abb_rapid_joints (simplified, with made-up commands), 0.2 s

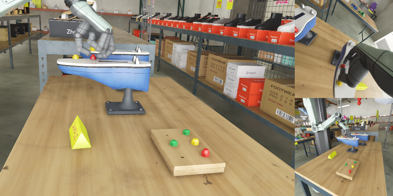R joints -85 -2 123 -15 -95 26, 146 416 162, -8 -13 -99, 57 80 -15, 7, tips 23 38 129, 24 74 131, 8 53 78, -13 51 69. Torso joints 721. Base. Camera 932 64 297, -77 56 -29, 57 82 6
MoveAbsJ [-85.1,-2.2,122.6,-14.6,-95.4,25.7], v10, fine, tool0;
g_MoveTo 6.6;
Set_thumb [22.7,37.9,128.6];
Set_index [24.0,74.3,131.3];
Set_middle [8.0,52.9,77.7];
Set_ring [-13.2,50.8,69.3];
Set_torso [721.1];
Set_base [0.0,0.0,0.0];

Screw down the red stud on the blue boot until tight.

MoveAbsJ [-79.9,-2.7,123.1,-3.7,-92.0,6.5], v300, fine, tool0;
g_MoveTo 8.0;
Set_thumb [22.7,37.6,128.7];
Set_index [24.0,75.7,131.3];
Set_middle [8.0,51.9,85.8];
Set_ring [-13.2,48.3,77.0];
